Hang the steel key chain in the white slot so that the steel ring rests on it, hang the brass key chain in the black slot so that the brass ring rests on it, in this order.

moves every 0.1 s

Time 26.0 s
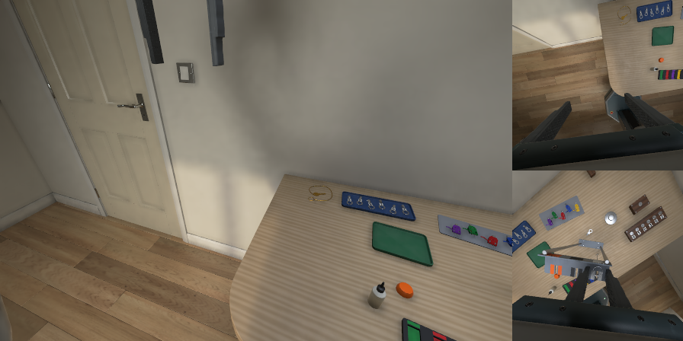C530 R675544300500600500543500410037e649502223 L468508368500600500593500463128e412475313

R484458492
R475452488
R464453483
R457458480
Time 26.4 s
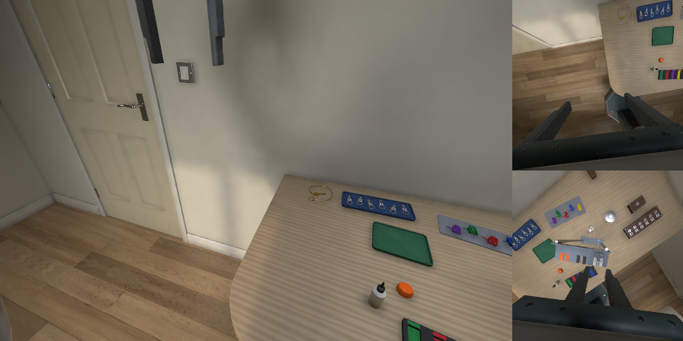C530 R669529297500600500543500410037e644495222 L468508367500600500593500463128e412475312

R458467479
R463475481e491486485
R473484486
R483491492
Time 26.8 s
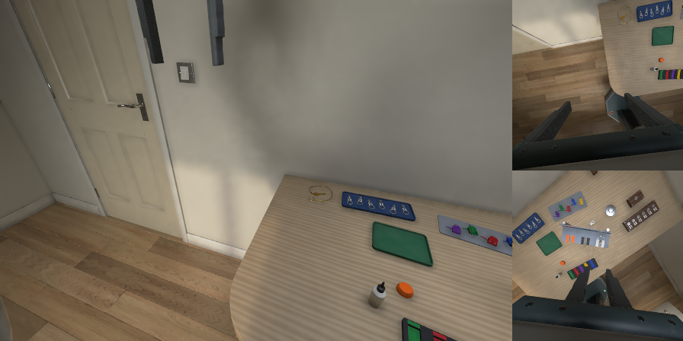C530 R657521292500600500543500410037e642491217 L468508368500600500593500463128e412475313

R491495496
hold
hold
hold
hold
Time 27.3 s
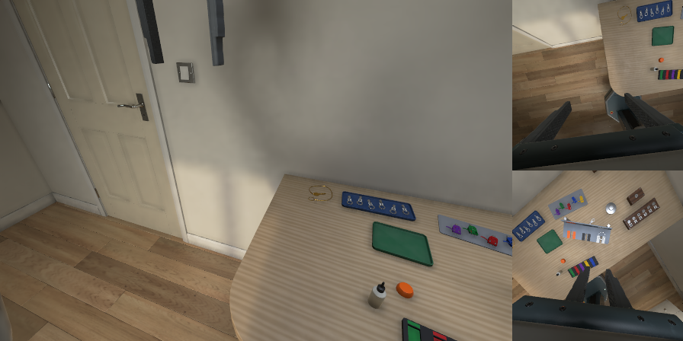C530 R655520291500600500543500410037e641490216 L468508368500600500593500463128e412475313

B501499497
B503497491
B505495482
B508492472
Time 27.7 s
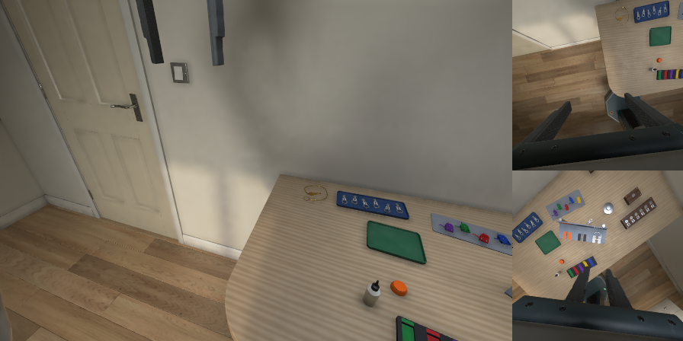C530 R655519291500600500543500410037e642490216 L468508368500600500593500463128e413475313

B511490463
B513487455
B515485447
B517482440
